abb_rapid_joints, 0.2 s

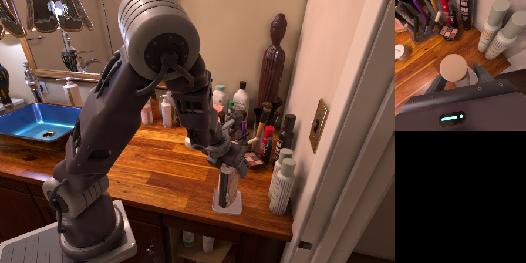R joints 55 33 53 142 -149 15 -67, 503 15 137, 51 19 -84, 35 -94 0, 73. Camera 155 -381 553, 44 76 -49, 87 -50 0
MoveAbsJ [54.9,33.4,52.5,142.4,-148.7,15.3,-67.1], vmax, fine, tool0;
g_MoveTo 72.6;

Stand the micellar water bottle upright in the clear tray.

MoveAbsJ [55.2,29.5,52.7,140.9,-146.6,10.7,-67.4], vmax, fine, tool0;
g_MoveTo 102.4;
